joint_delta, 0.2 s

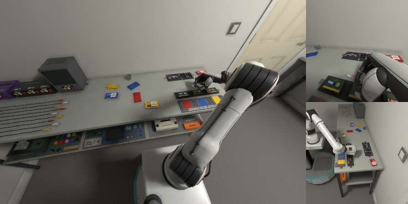R joints 51 36 85 -100 -85 141, 574 -300 51, -1 62 -78, 100 1 -1, 0, tips 24 58 154, 27 75 156, 9 64 89, -15 61 79, -31 60 72. Torso joints 376. Base. Camera 17 142 636, 62 -10 -78, -16 -99 0

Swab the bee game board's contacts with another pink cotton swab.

R509456589499521448500t501505498i501496498m500499500r500500500l501500500 B500500500
